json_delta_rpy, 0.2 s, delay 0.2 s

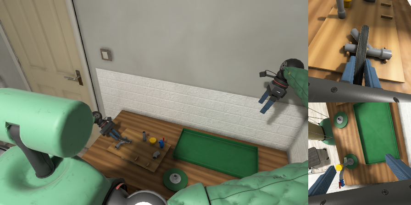R 784 -585 1246, -17 32 -93, 98 -6 -20, 110. L 743 254 802, -9 -76 -64, -98 18 -8, 20. Camera -122 -344 1854, 76 27 -59, 32 -95 -2

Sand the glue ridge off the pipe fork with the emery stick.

{"right": {"position": {"x": 1.3, "y": 2.5, "z": 0.1}}, "left": {"position": {"x": -3.0, "y": -17.1, "z": 0.4}, "rotation": {"roll": 1.8, "pitch": -0.3, "yaw": 0.5}, "grip": 0.00}}
